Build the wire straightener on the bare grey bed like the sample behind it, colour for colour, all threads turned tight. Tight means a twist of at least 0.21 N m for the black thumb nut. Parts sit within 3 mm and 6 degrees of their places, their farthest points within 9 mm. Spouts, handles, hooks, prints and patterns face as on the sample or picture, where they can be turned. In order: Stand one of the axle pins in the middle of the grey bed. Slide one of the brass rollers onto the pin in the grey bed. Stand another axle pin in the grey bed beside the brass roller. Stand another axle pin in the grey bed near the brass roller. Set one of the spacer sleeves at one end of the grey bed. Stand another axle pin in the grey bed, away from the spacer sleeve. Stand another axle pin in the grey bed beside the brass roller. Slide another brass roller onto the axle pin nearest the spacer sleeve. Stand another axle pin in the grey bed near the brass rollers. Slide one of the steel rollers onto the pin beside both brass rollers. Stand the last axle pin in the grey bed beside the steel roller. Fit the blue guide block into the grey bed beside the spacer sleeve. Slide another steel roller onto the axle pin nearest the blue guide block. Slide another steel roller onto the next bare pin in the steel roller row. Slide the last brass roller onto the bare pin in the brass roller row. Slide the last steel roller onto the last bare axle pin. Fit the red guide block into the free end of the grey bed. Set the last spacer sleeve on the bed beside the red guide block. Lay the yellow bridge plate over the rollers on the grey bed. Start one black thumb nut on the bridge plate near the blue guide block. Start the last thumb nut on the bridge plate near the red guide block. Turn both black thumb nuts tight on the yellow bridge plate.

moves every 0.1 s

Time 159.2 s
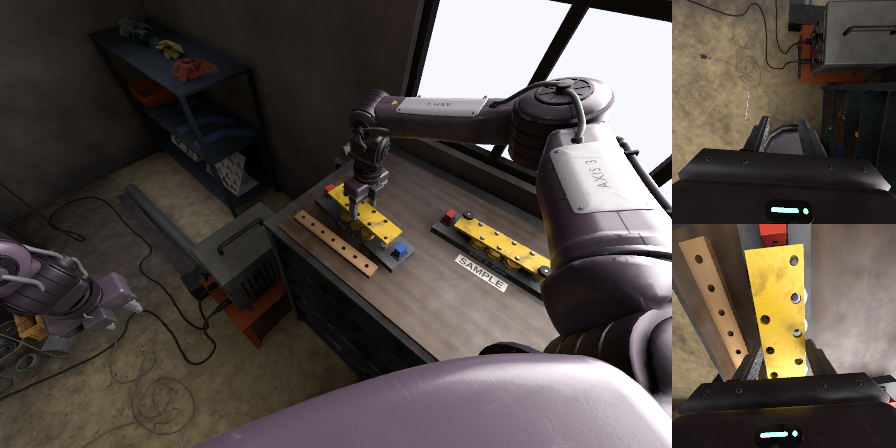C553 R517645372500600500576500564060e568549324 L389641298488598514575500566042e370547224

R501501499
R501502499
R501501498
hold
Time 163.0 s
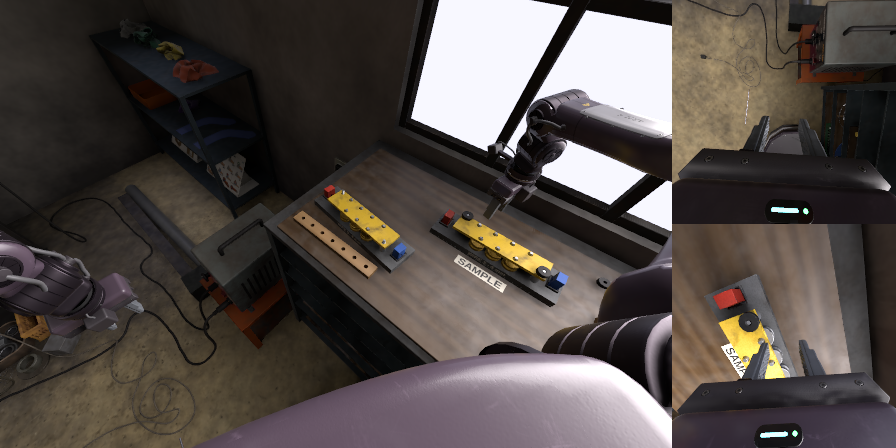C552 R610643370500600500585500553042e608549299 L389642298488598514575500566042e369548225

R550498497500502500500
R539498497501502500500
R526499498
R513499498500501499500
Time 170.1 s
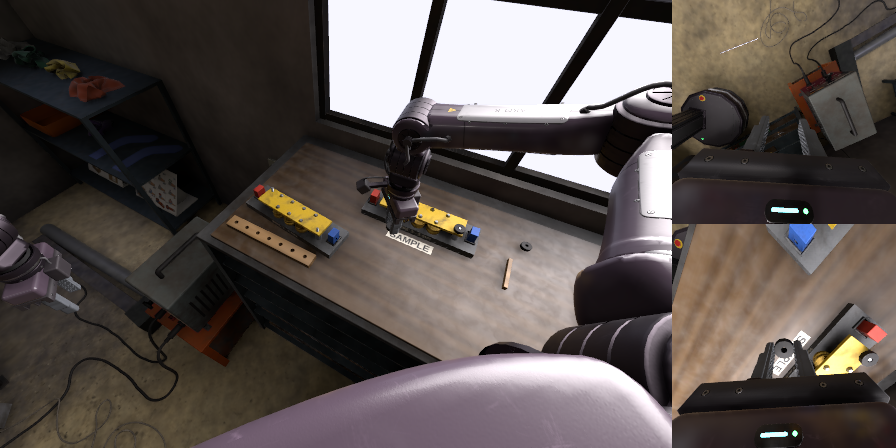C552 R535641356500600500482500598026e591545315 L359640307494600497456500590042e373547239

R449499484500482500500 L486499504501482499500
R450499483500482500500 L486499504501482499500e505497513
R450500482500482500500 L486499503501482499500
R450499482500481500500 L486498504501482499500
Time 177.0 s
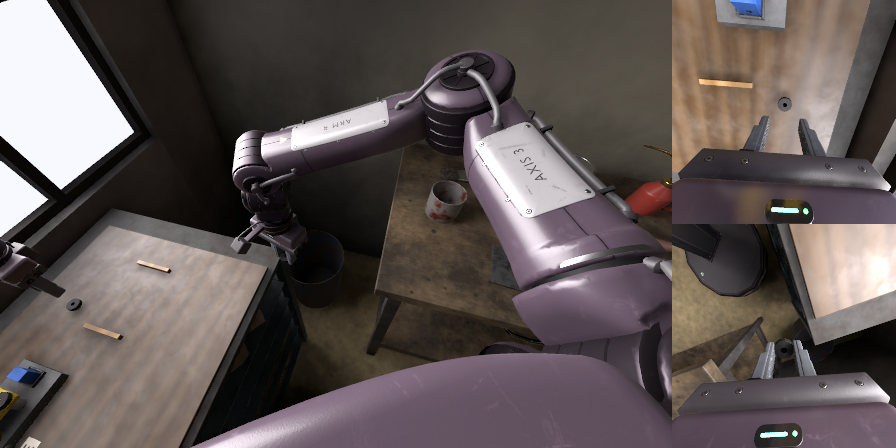C552 R469641333500600500415500553026e537542325 L340643313500600500404500528042e379553252

L502517497
L501534495
L501535495500499501500
L501527498
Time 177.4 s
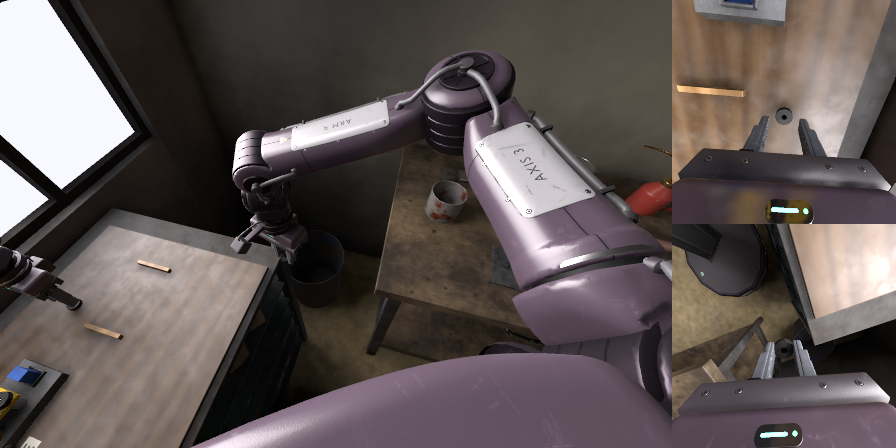C552 R469641333500600500415500553026e538542325 L340656312500600500404500527042e380559254

L502517498
L503508498
L503504498
L503505498
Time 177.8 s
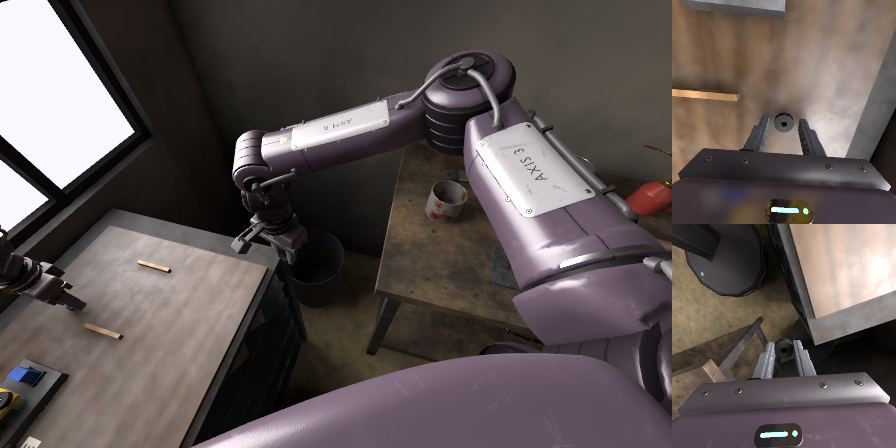C552 R469641333500600500415500553026e538542325 L340661312500600500404500527042e382562255

hold
L502500498
hold
L503498498500500500460
L503498498500500500460
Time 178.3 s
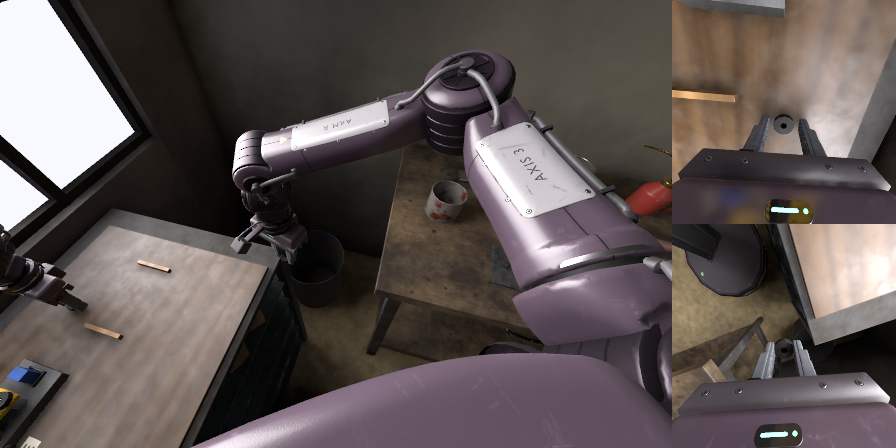C552 R469641333500600500415500553026e538542325 L340662312500600500404500527042e382563256

L503498498500500500460
hold
hold
L502498497500500500471
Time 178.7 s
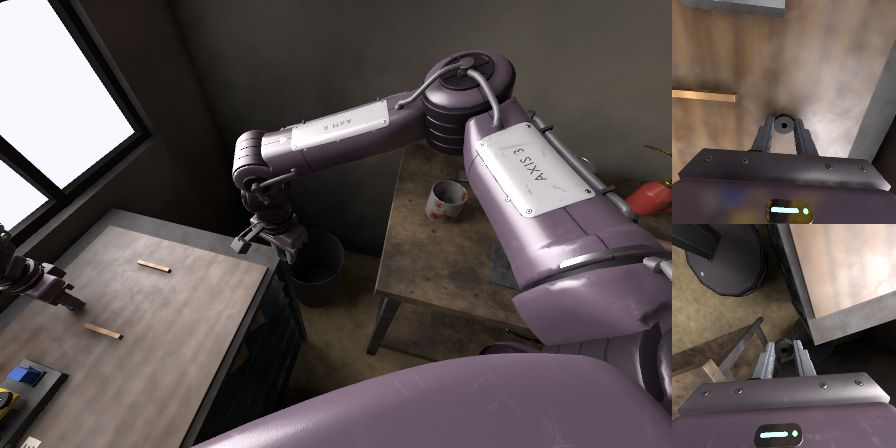C552 R469641333500600500415500553026e538542325 L340661312500600500404500527028e382563256

hold
hold
R499498498500499500500 L503495498
R494496498500497500500 L503490498
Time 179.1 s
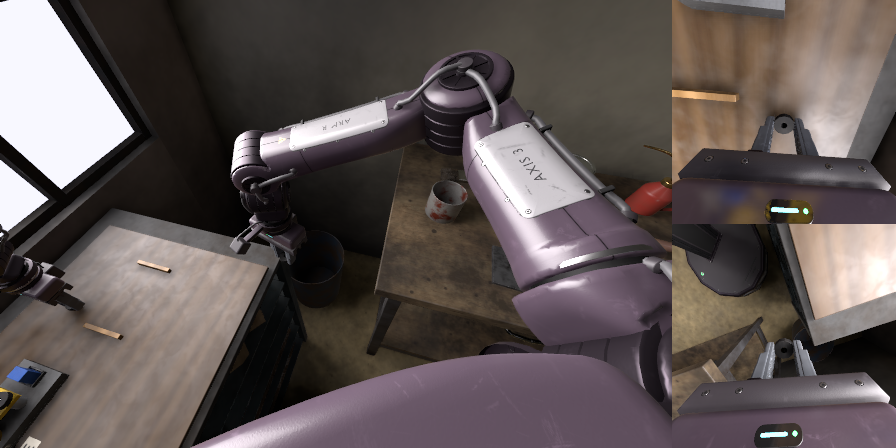C553 R468640332500600500414500552026e537542325 L340660312500600500404500527028e382563256

R488493497500495500500 L509485501500497501500
R481490494500494500500 L520484506500492500500
R478490494500493500500 L530484512500487500500
R479492495501492500500 L537486515500484500500
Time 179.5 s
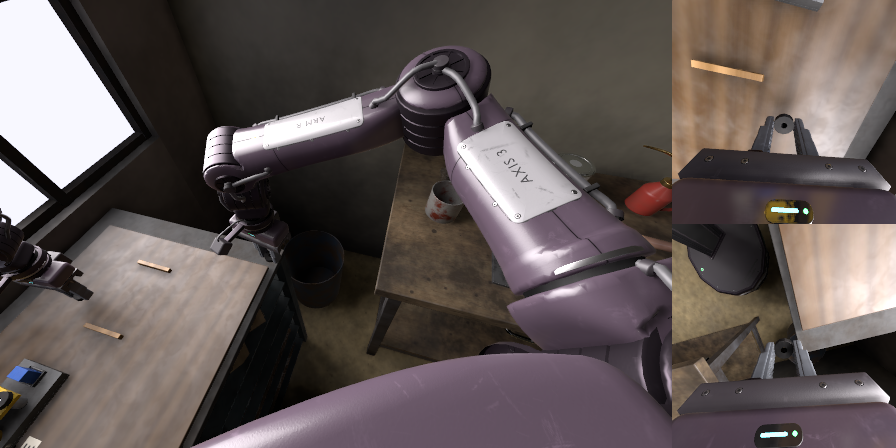C552 R459637331500600500410501543026e530541323 L349654316500600500401500513028e380559253

R483494496501494500500 L541486518500483500500
R488496497500496501500e484497493 L542484519500483500500e507494511
R494498498500497501500e489497495 L542482519500483500500e508488515
R499499499e493499497 L541482517500483500500e509485516
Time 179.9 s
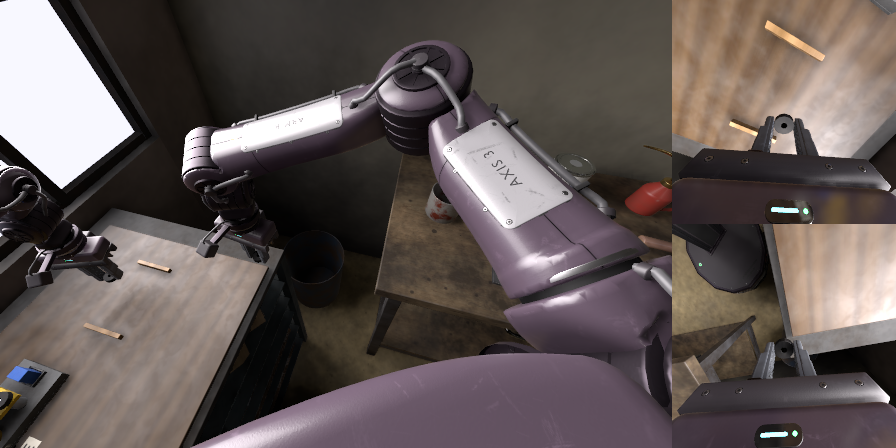C552 R454636330500600500407500537026e524539320 L367647325499600500401499486028e381556255

L540482517500483499500e511485518
L539481517500483499500e513486519
L539482518500483500500e514488520
L540483518500483500500e517487521
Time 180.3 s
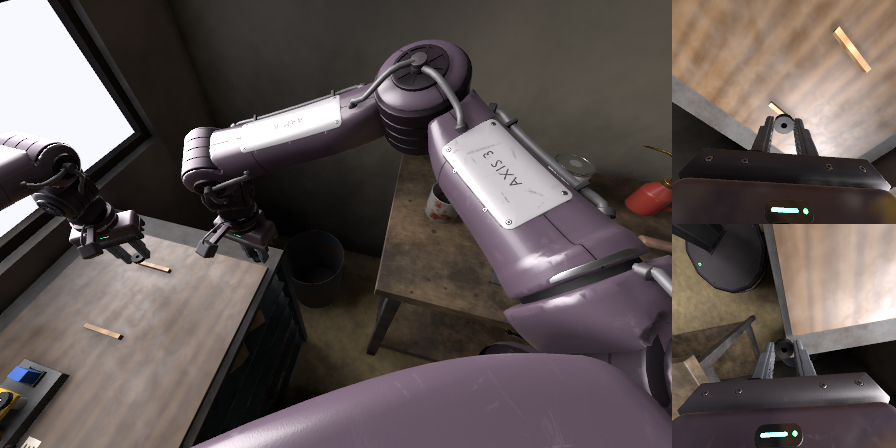C552 R454636330500600500407500537026e523538320 L384640333500600500408500461028e385549261

L540486517500483500500e518491521
L539488518500484500500e519496521
L535493515500486500500e520495520
L526496511500490500500e517497516
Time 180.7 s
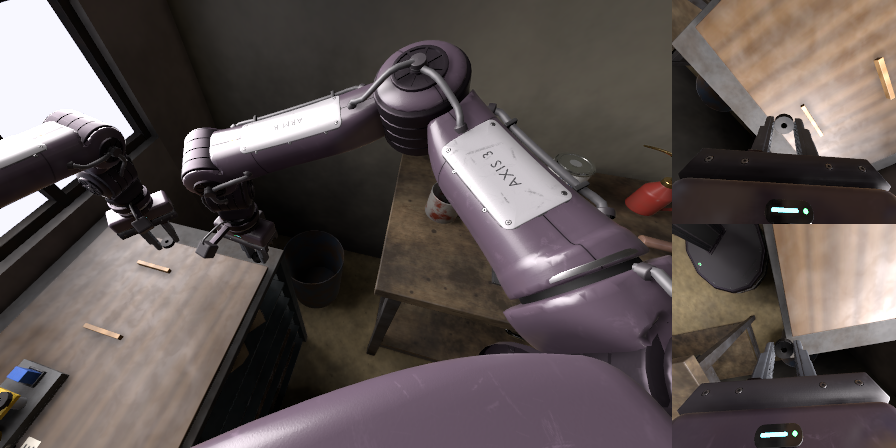C553 R454636330500600500407500537026e523539320 L398636340500600500418500443028e392545269

L515497506500494500500
hold
R501499498 L502499498
hold
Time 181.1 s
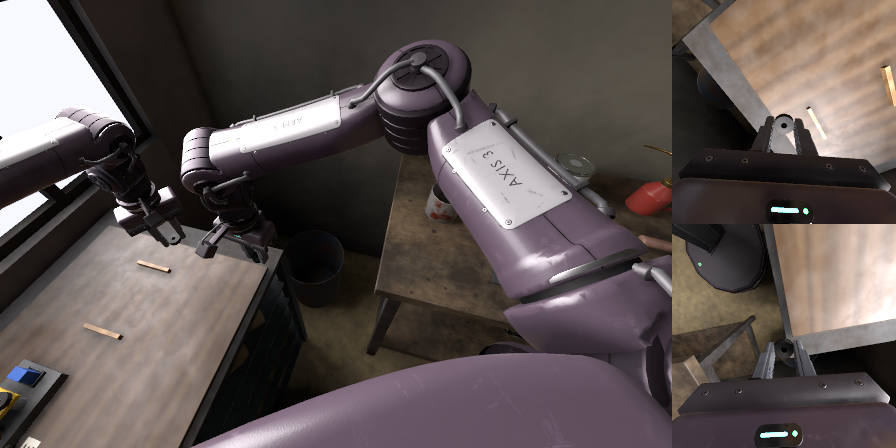C553 R454636330500600500407500537026e523538320 L402636342500600500421500439028e394545271

hold
hold
hold
R503499500 L501499500
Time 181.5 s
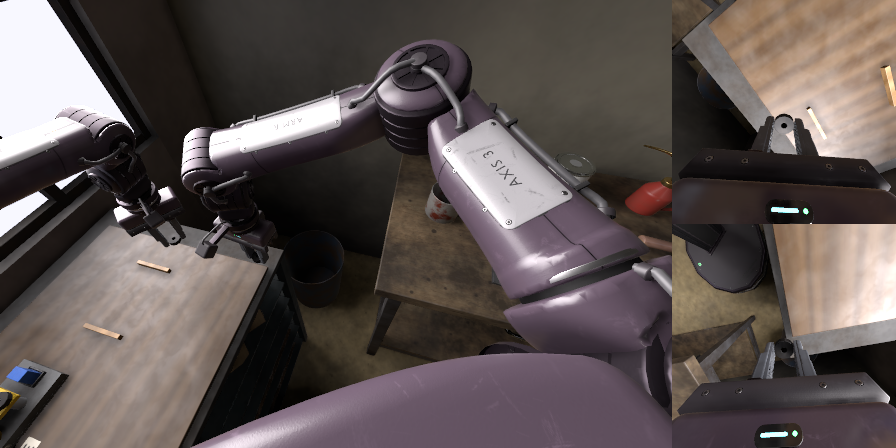C553 R454636330500600500407500537026e523538320 L402636342500600500421500439028e394545271

hold
hold
hold
B499501503
B498503512
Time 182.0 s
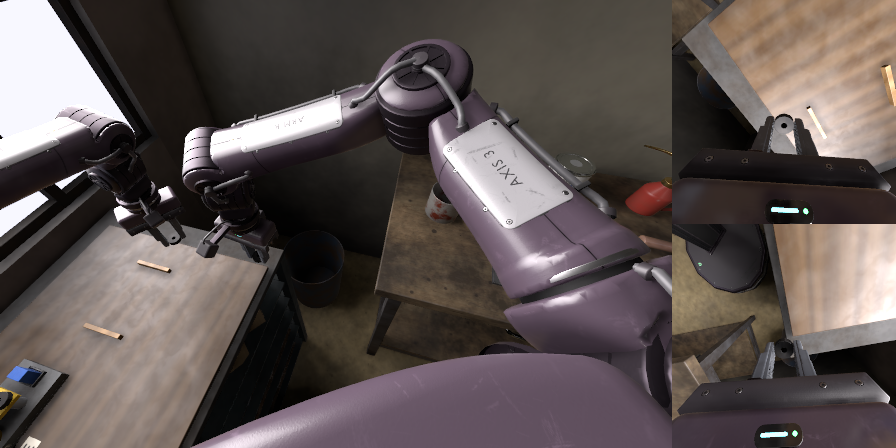C553 R454636330500600500407500537026e523538320 L402636342500600500421500439028e394545271

B496505525
B494508539
B491510550
B489512559
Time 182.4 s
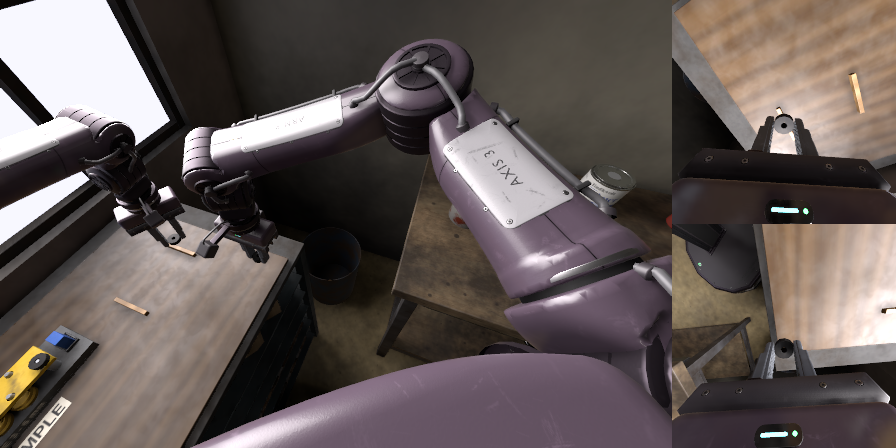C553 R454636329500600500407500537026e523538319 L401636342500600500421499439028e394545270

B488514566
B488515571
B487514572
B487514572
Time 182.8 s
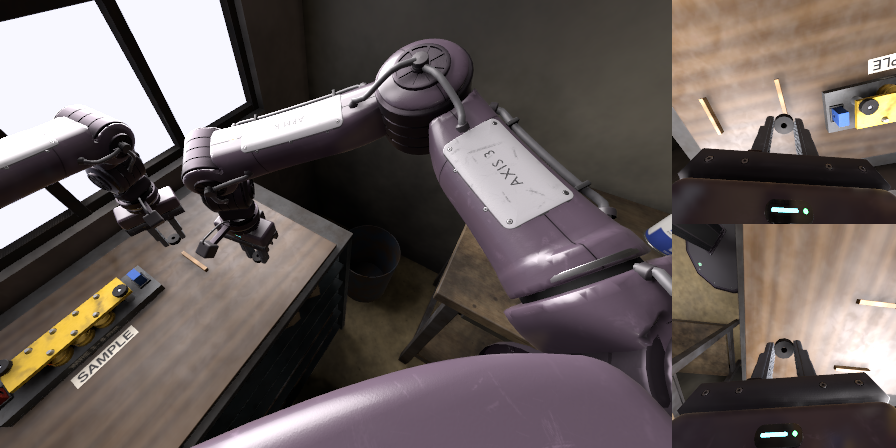C553 R454636330500600500407500537026e524538320 L402636342500600500421500439028e395545271

B488514569
B489513563
R502499500 B490511555
L503499499 B492509546
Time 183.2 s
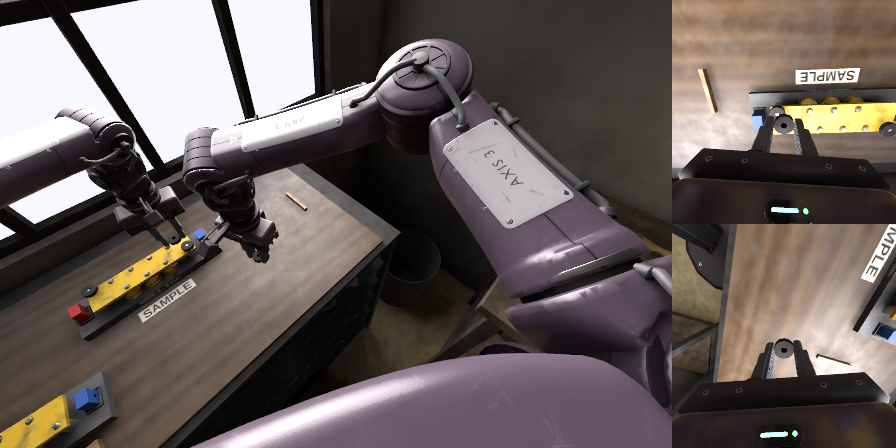C552 R455636330500600500407500537026e524538321 L402636342500600500421500439028e395545271

B494507535
B497505521
B499502509
B500502508
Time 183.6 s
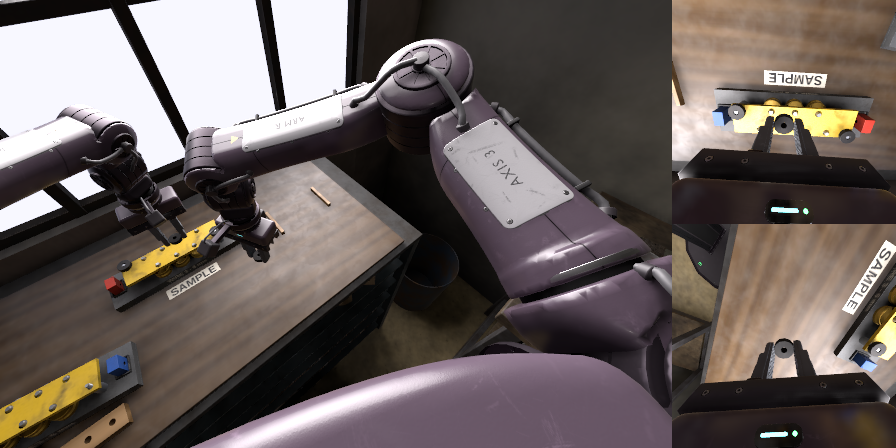C552 R455636331500600501407500537026e524538321 L402636343500600500421500439028e395545272

B500504518
B499508531
B499512544
R497499495500500499500 B498515555
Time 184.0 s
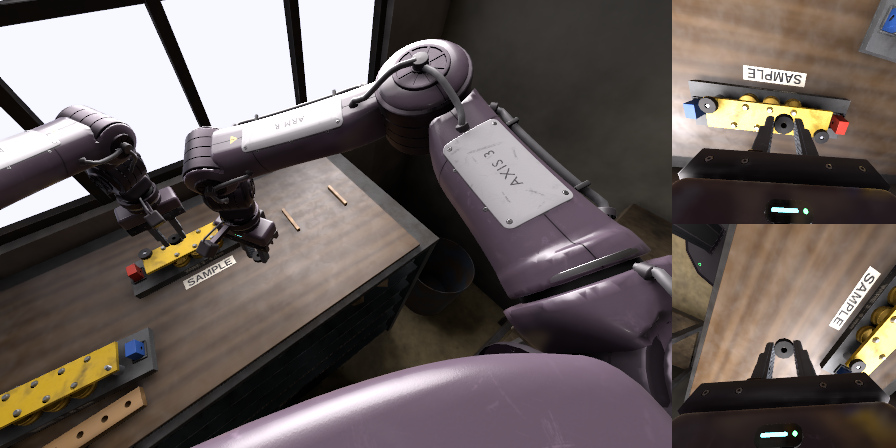C553 R454636330499600500407499537026e519538319 L401636342499600499421499439028e391545267

R498499497 B498517563
B498519568
B498519571
B498519573
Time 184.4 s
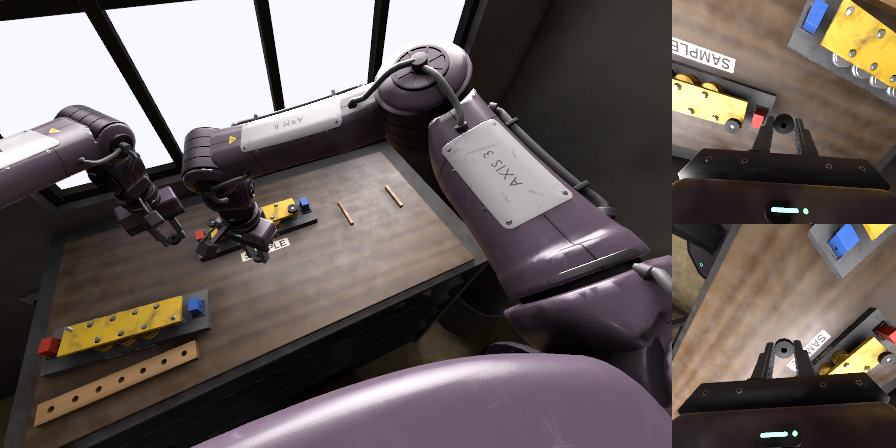C553 R454636330500600500407500537026e523538320 L402636342500600500421500439028e394545271

B498518571
B498517567
B498516560
B498514551
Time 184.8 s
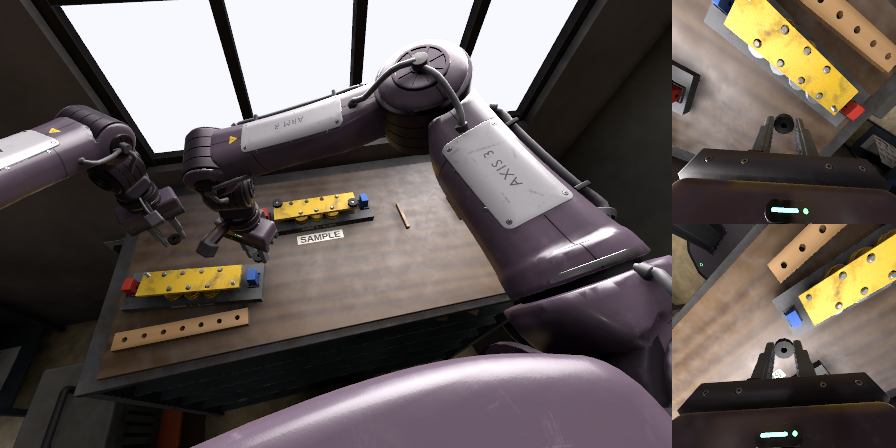C553 R455636330501600500407501537026e524538320 L402636342500600500421500439028e395545271

B499511541
B499507529
B500504516
hold
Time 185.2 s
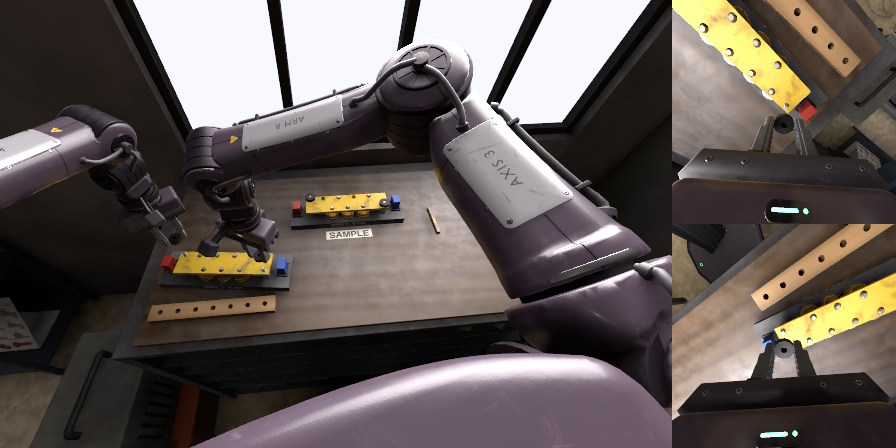C552 R455636330501600500407500537026e524538321 L402636343500600500421500439028e396545272

hold
L501499499
R500499498
hold
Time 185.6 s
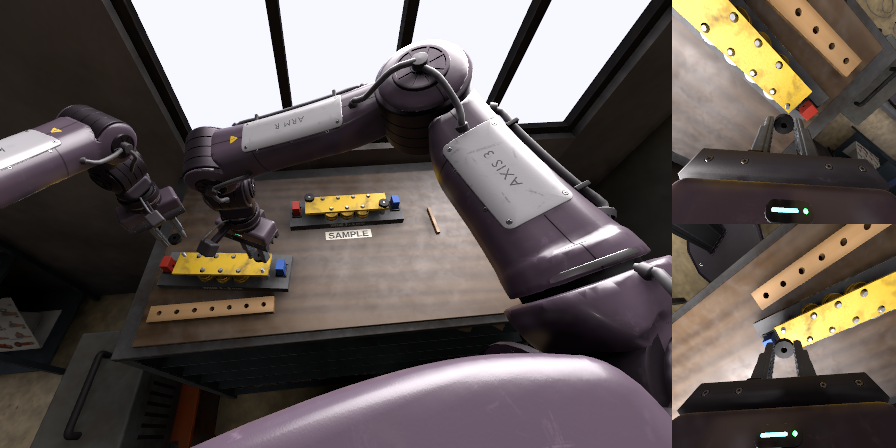C553 R454636330500600500407500537026e523538320 L402636342500600500421500439028e394545271

hold
hold
hold
hold
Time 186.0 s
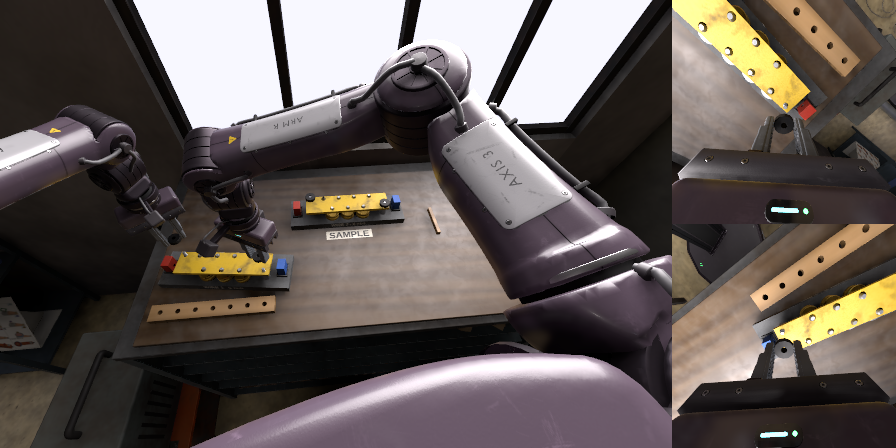C552 R454636330500600500407500537026e523538320 L402636342500600500421500439028e395545271

R502509497 L503509496
R502519495 L503519493
R501520495 L503520494
R501515497 L502515497
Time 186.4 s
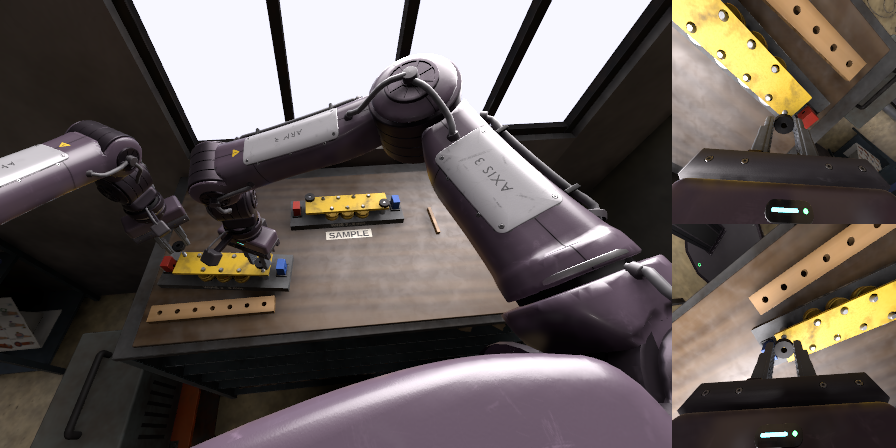C553 R454642329500600500407500537026e522542320 L402642341500600500421500439028e394548271

R502510498 L502509498
R502505499 L502505498
R502503499 L502503498
R502504499 L502503499
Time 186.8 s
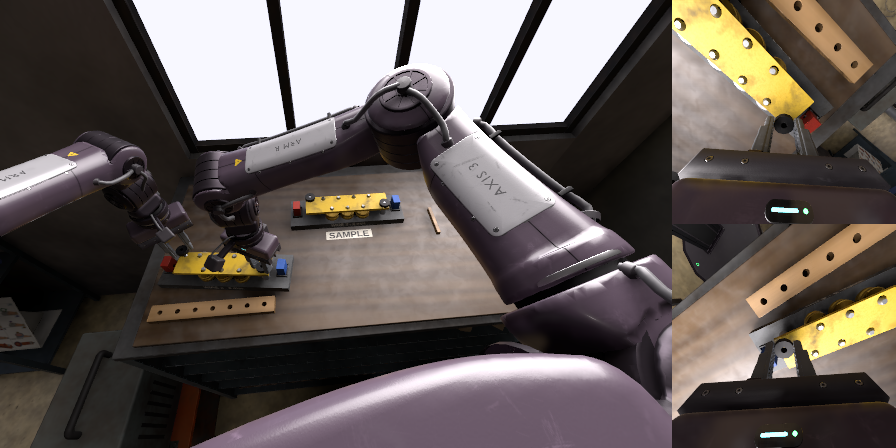C553 R454645328500600500407500537026e521544320 L402646340500600500421500439028e394550271

R502504499 L501503499
R502503499 L501503499
R502502499
L502500499
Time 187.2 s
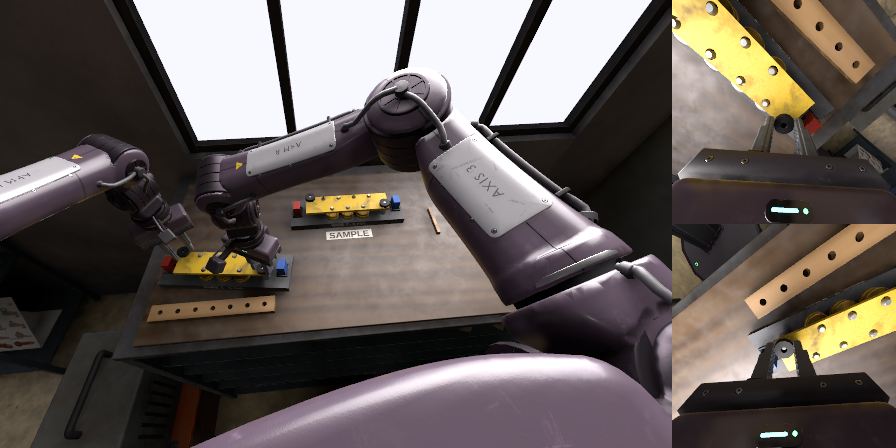C552 R454647329500600500407500537026e521545320 L402647341500600500421499439028e394551272

hold
hold
R502501500500523500500 L502500499501522500500
R502501499500546500500 L502500499501545500500e506491505
R502501499500553501500e505516503 L502500499500553500500
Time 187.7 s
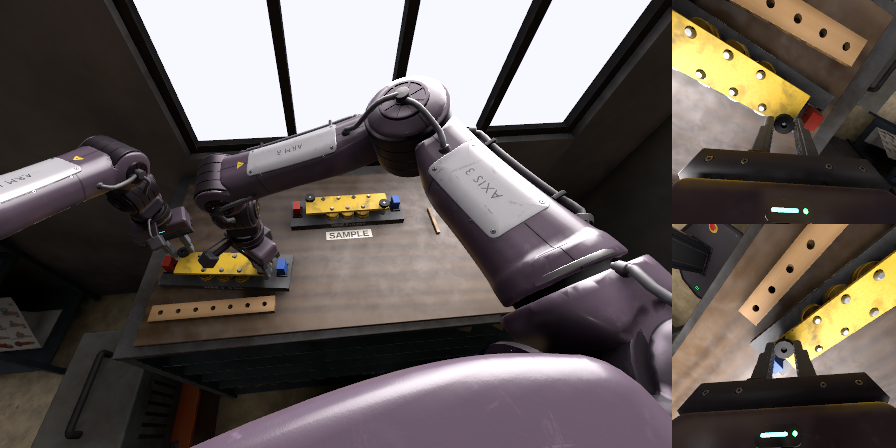C552 R454649329500600500425500566026e522549321 L402649341500600500405500468028e394550272

R502501499500554500500e503514502 L502500499500553500500e508490506
R503501499500554500500e501510501 L502500499500553500500
R503501499500554500500e499503500 L502500499500553500500e505498504
R503501499500554500500e497499499 L502500499500553500500e503505503
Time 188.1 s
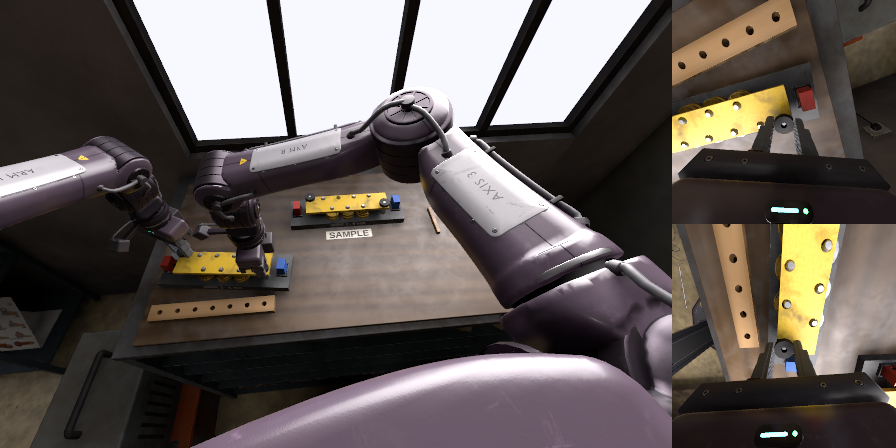C552 R454647329500600500497500600026e523551322 L402647341500600500412500547028e396544272

R503501499500554500500e498501499 L502500499500553500500e503504503
R503501499500554500500e498503499 L502500499500553500500e503505503
R503501498500554500500e498503500 L502500499500553501500
R503501498500554500500e498502499 L502500499500553500500e506502505
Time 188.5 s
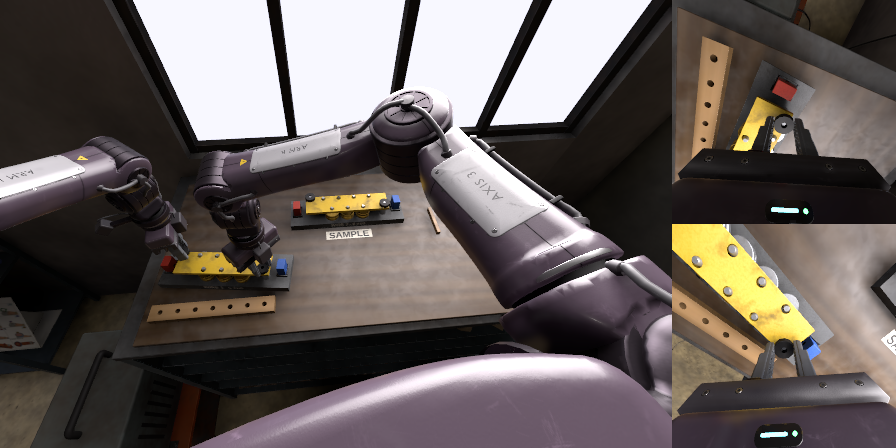C552 R454647329500600501572500570026e523551322 L402647340500600500474500597028e396544273

R502501498499554500500e497502499 L502500499500553500500e503506503
R502501498499554500500e498504499 L502500499500553500500e503504503
R502501498500554500500e498503499 L502500500500553500500e504503504
R502501498499554500500e497499499 L502500500500553500500e504504504
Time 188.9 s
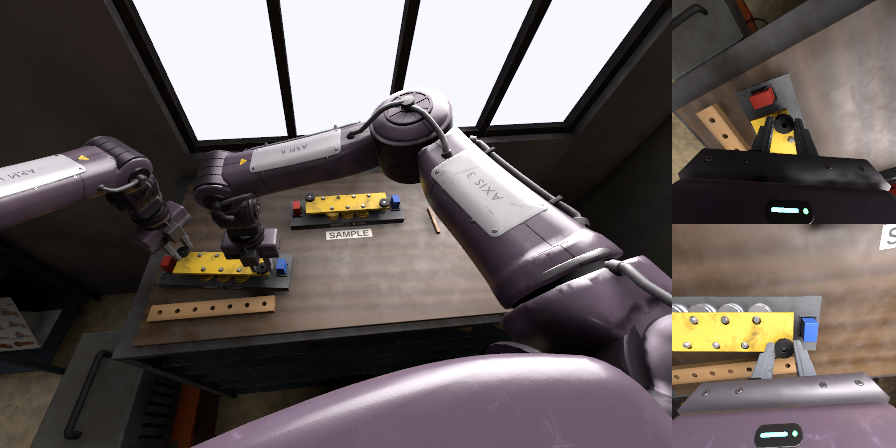C552 R454647329500600501600500495026e523551322 L402647340500600500553500585028e396545273

R502501498499554500500e498501499 L502500500500553500500e504502504
R502501498500554500500e498502499 L502500500500553500500e503501503
R502501498500554501500e499504499 L502500500500553500500e502504502
R501501498500554501500e498504498 L502500500500553500500e502504502
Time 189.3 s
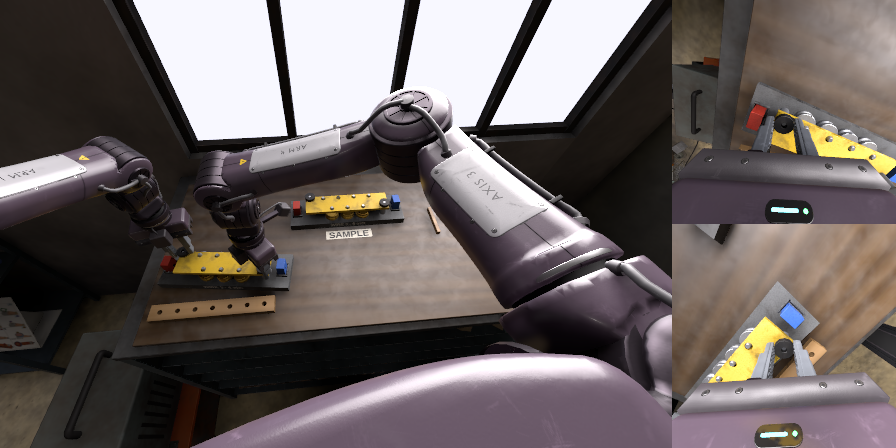C552 R454647329500600501572500430026e523551322 L402647340500600500595500530028e396545273

R501501498499554500500e497501499 L502500500500553500500e504504504
R501501498499554501500e498503499 L502500500500553500500e502503502
R501501498500554501500e499501499 L502500500500553500500e503503503
R501501499500554500500e498503499 L502500500500553500500e504502504
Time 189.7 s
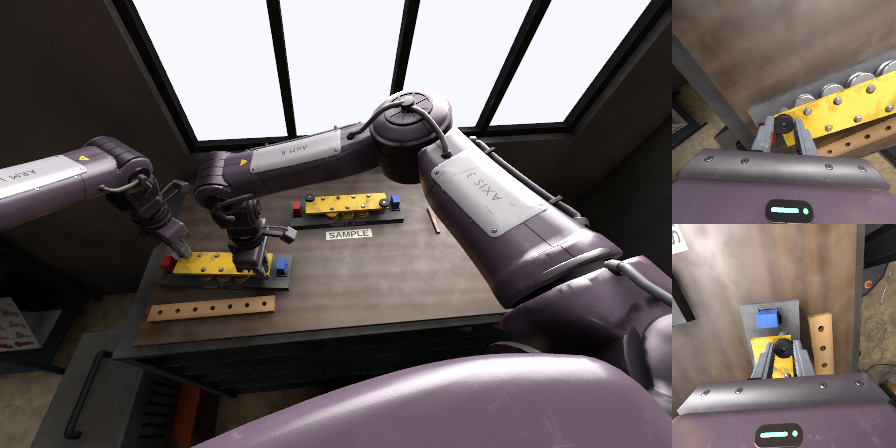C552 R454647329500600500487500401026e523551322 L402647340500600500582500442028e396545273

R501501499500554500500e498504499 L502500500500553500500e503500503
R501501499500554501500 L502500500500553500500
R501501499500554501500e501512501 L502500500500553500500
R501501499499555501500 L502500500500553500500
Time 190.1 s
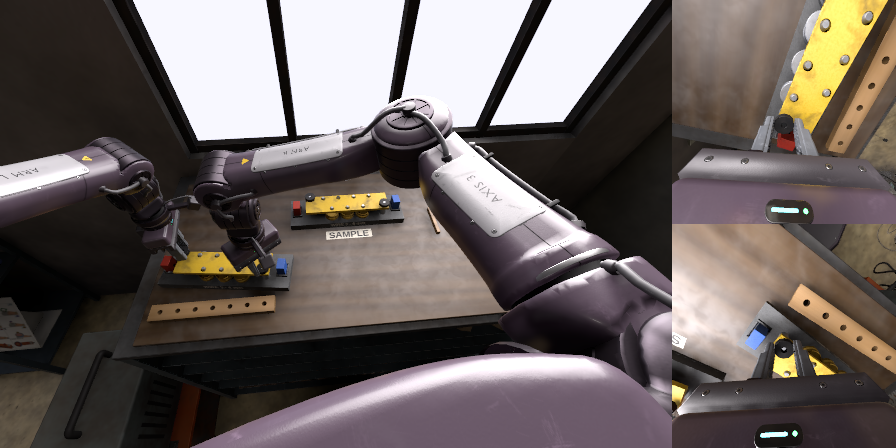C552 R454647329500600501419500441026e524553322 L402647341499600500514500401028e397542274

R501501499499552500500 L502500500500549500500
R502501499500533500500 L502500499500531500500
hold
R502500499500503500500
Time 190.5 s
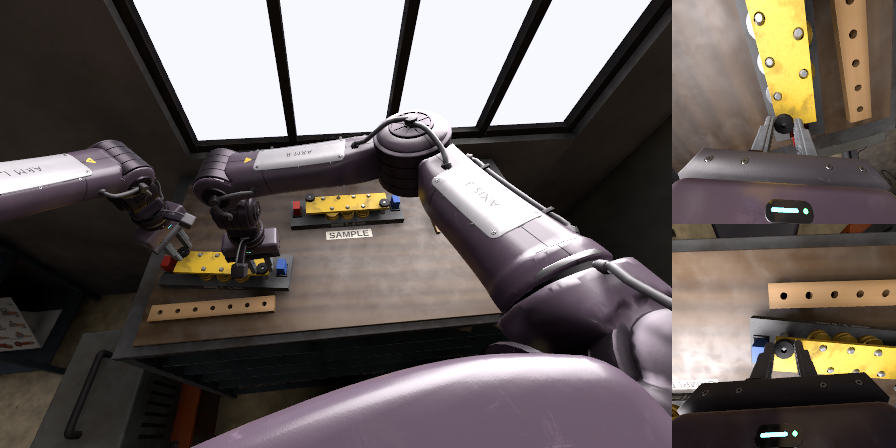C552 R454647329500600501401500485028e525557322 L402647341500600500467500406028e399539274

hold
L502499499500500500500
hold
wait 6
R502500500500500500510 L502499499500500500510
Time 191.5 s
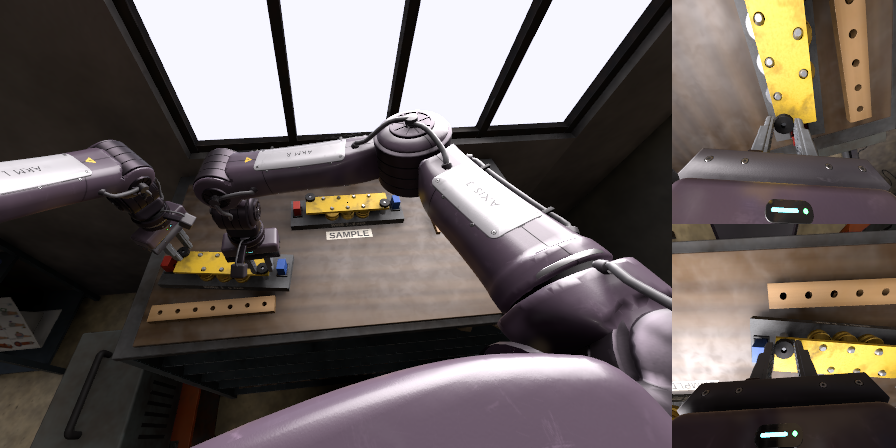C552 R454647328500600500401500486028e525558322 L402647340500600500467500406028e399539274

R502500500500500500507 L502499499500500500507
hold
hold
hold
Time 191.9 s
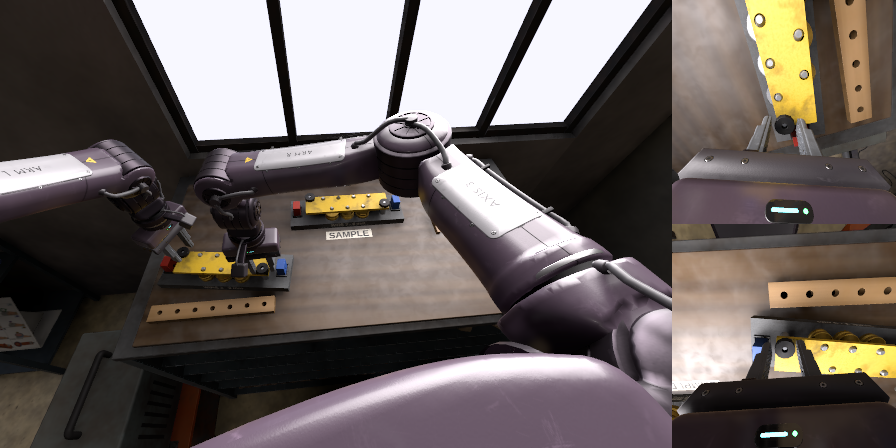C553 R454648329500600500401500487035e525558322 L403647340500600500467500406035e399539274

hold
hold
R501499498500486501500 L500499499500486500500
R501499499500464501500e495484500 L501499499500464500500
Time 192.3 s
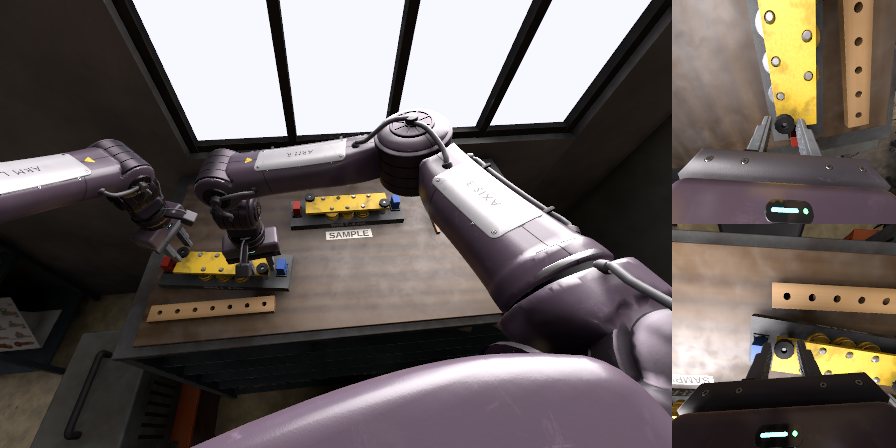C553 R454648328499600500405499470035e525557322 L402647340500600500483500401035e399539274

R502499500500451500500 L502500499500451500500
R501498499500447500500e493482498 L501499499500448500500
R501499498500447500500 L501499498500447500500
R502499500501447500500 L501499498500447500500
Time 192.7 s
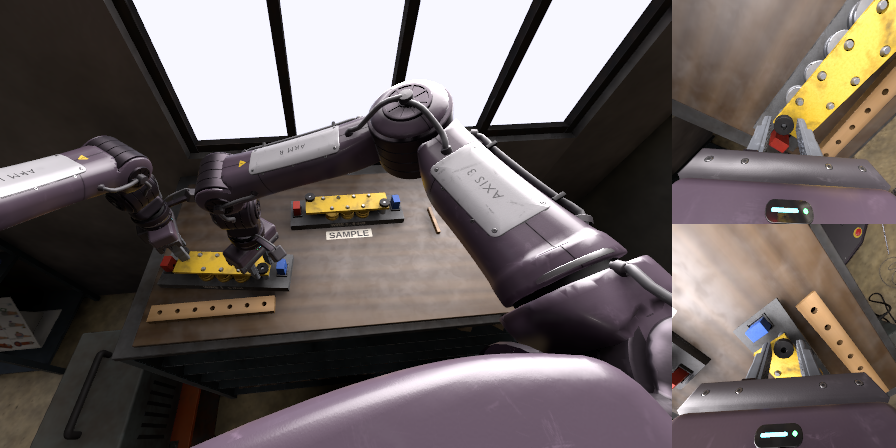C553 R454647328500600500447500415035e523548321 L403647340500600500550500414035e396545272

R502499499500447500500 L501499499500448500500
R502499499500447500500 L502499499500448500500
R502499500500447500500 L502500499500448501500
R501499500500447500500 L501499499500447501500
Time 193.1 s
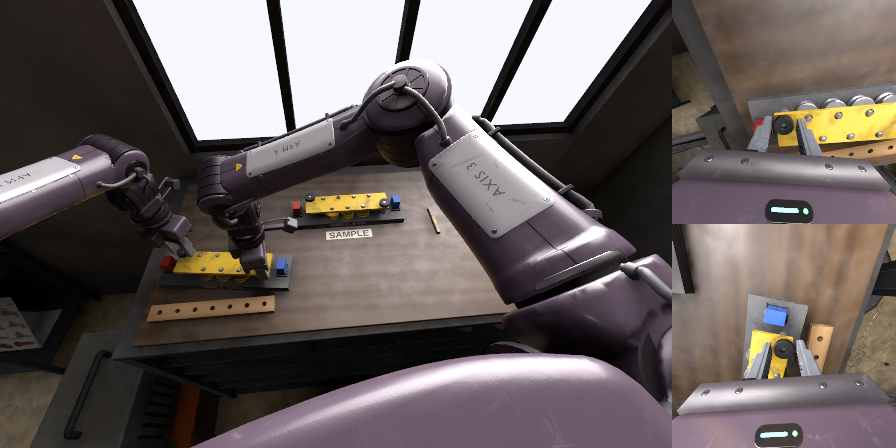C553 R454647329500600500535500406035e521543320 L402647340500600500599500487035e394550271

R501499499500447500500e490485493 L501499498500448500500
R502500498501447500500 L501499498500448500500e503504503
R501499499501447500500 L501499499500448500500
R502499499500447500500e496497498 L502499499500448500500e503501502
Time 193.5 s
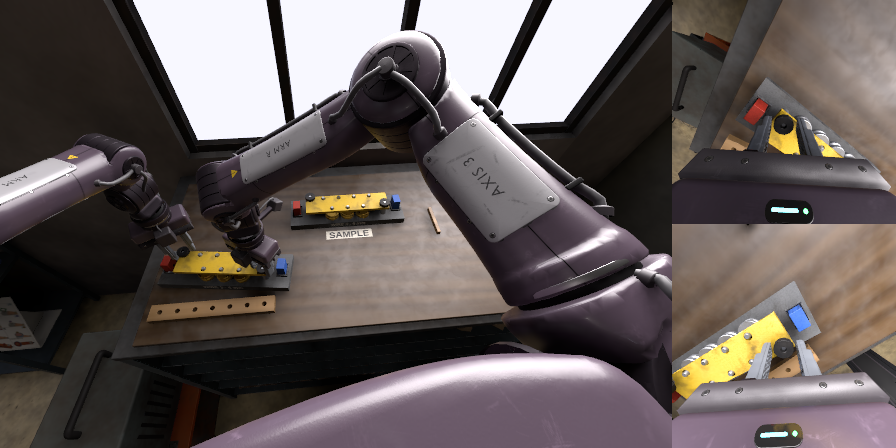C552 R454647328500600500588500453035e517536317 L402647341500600500584500554035e394553271

R502499499500447500500e500504501 L502499498500447501500
R502500500500447500500e499504501 L502499499500447501500e503501503
R502500500500446500500e498501499 L501500499500447500500e505499505
R501499499500447500500e497502499 L501498500500448500500
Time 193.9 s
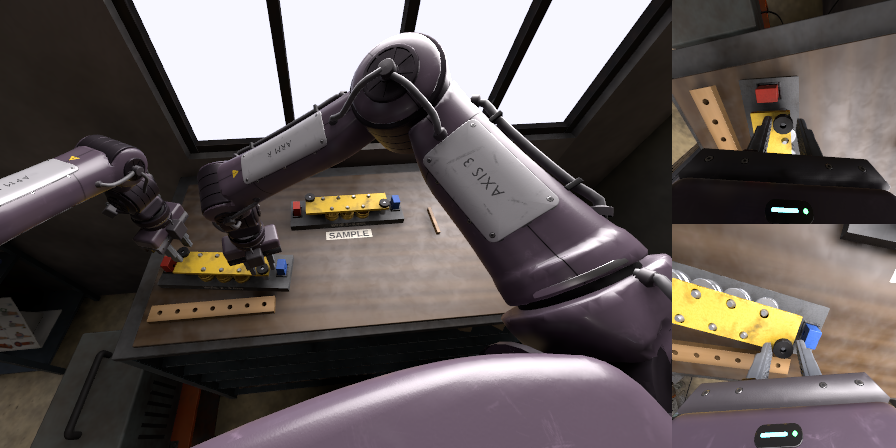C553 R454648329500600500591500542035e517536317 L402647340500600500509500600035e393553271

R501499498500447500500e499503500 L502499498500448500500e504502503
R501499499500447500500e499503500 L501499498500447500500e504500504
R502500499500447500500e499502500 L501498499500447500500e504500503
R502500499500447500500e498501499 L502499499500448500500e505501504
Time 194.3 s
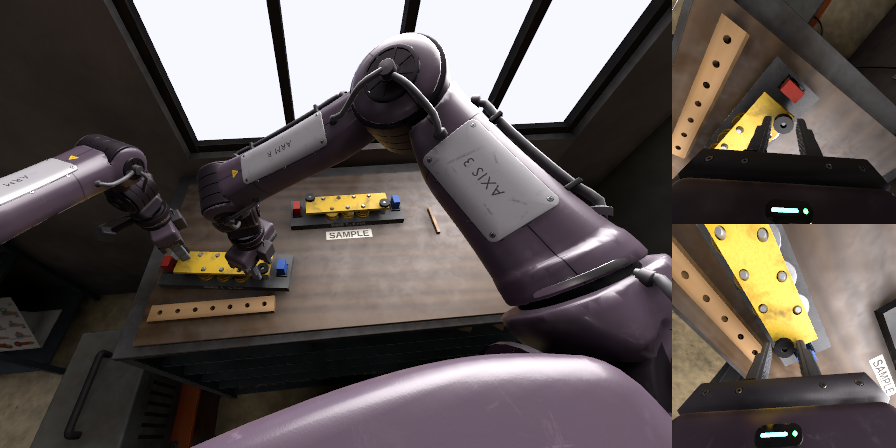C552 R454648328500600500532500595035e517536317 L402647340500600500434500575035e394553271

R501499500500447500500e498500499 L502499499500448500500e503502503
R501499499500447500500e498502499 L502499498500448500500e504501504
R501499499500447500500e498504500 L501499498500448500500
R501499499500446500500e499503501 L501499499500447501500e503503502
